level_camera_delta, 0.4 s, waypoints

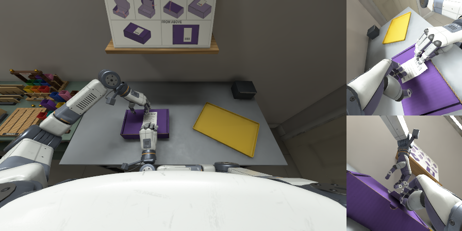R -130 536 276, -2 52 85, -9 -85 52, 0, tips 15 41 123, 21 51 125, 4 50 125, -12 47 121, -28 49 109. L -180 517 351, -14 99 -10, -98 -15 -10, 40, tips 15 -19 125, 21 -74 125, 4 -74 125, -12 -74 121, -28 -77 109. Base. Head 0 57. Camera 1427, 0 84 54, 100 0 0

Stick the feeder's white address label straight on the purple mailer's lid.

R500500500500500500500t499515494i499490496m501494497r500498498l500501500 L522508500500500500499t500500500i500500500m500501500r500500500l500500500 B500500500
